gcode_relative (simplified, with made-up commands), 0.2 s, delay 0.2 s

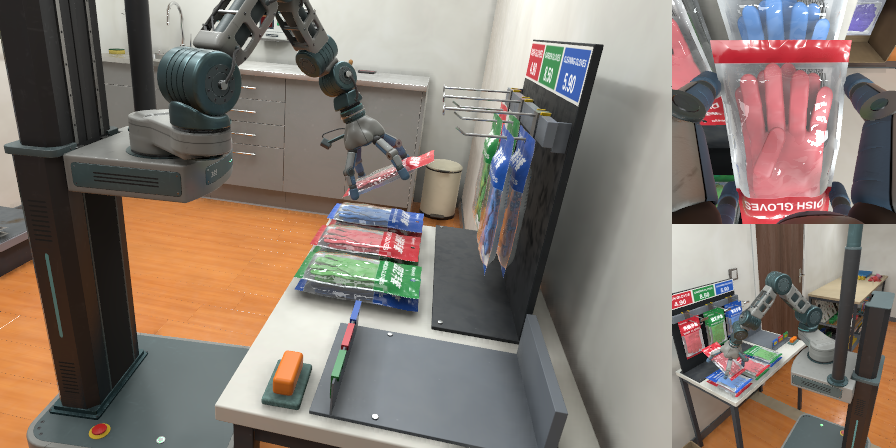R 537 189 143, 50 -4 -87, 67 65 36, 160, tips 0 -93 155, 90 0 156, 0 91 156, -91 0 156. Base. Camera 525 -979 489, -8 92 -38, 99 11 7

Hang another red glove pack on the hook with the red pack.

G91 G1 X11.9 Y-0.5 Z14.7 A-0.8 B-8.0 C0.2 S149.9
